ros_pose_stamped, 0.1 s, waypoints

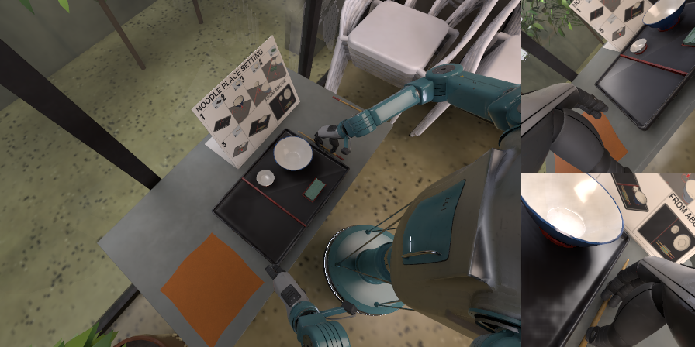R 457 -238 820, -13 3 -99, 97 -20 -14, 40, tips 15 19 125, 21 74 125, 4 74 125. L 385 291 954, 0 0 -100, -92 38 0, 96, tips 15 12 123, 21 -106 124, 4 -106 125. Base. Camera 417 288 1681, 24 -33 -91, -89 -46 -6
right_pose: {position: {x: 0.4567, y: -0.2384, z: 0.8197}, orientation: {x: -0.775, y: -0.628, z: 0.044, w: 0.053}}
right_gripper: {position: 0.0403}
right_thumb: {thumb_x: 0.0149, thumb_y: 0.0188, thumb_z: 0.1247}
right_index: {index_x: 0.0212, index_y: 0.0744, index_z: 0.1250}
right_middle: {middle_x: 0.0040, middle_y: 0.0739, middle_z: 0.1253}
left_pose: {position: {x: 0.3849, y: 0.2907, z: 0.9545}, orientation: {x: -0.555, y: 0.832, z: 0.000, w: 0.000}}
left_gripper: {position: 0.0960}
left_thumb: {thumb_x: 0.0152, thumb_y: 0.0120, thumb_z: 0.1231}
left_index: {index_x: 0.0212, index_y: -0.1057, index_z: 0.1242}
left_middle: {middle_x: 0.0041, middle_y: -0.1062, middle_z: 0.1253}
base: {forward: 0.0000, left: 0.0000, turn_left: 0.000}

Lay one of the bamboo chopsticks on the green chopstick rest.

right_pose: {position: {x: 0.4505, y: -0.2698, z: 0.8197}, orientation: {x: -0.775, y: -0.628, z: 0.044, w: 0.053}}
right_gripper: {position: 0.0402}
right_thumb: {thumb_x: 0.0149, thumb_y: 0.0196, thumb_z: 0.1243}
right_index: {index_x: 0.0213, index_y: 0.0743, index_z: 0.1260}
right_middle: {middle_x: 0.0040, middle_y: 0.0746, middle_z: 0.1254}
left_pose: {position: {x: 0.3843, y: 0.2900, z: 0.9554}, orientation: {x: -0.555, y: 0.832, z: 0.000, w: 0.000}}
base: {forward: 0.0005, left: -0.0001, turn_left: 0.000}
